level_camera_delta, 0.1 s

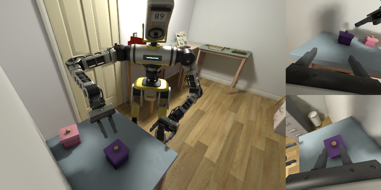R -129 457 382, 46 66 -60, -79 0 -61, 35. L 106 561 466, -66 7 -75, -75 0 66, 95. Base. Camera 590, 2 55 84, 100 -3 0

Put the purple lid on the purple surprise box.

R478483531500500500500 L500500500500500500500 B500500500
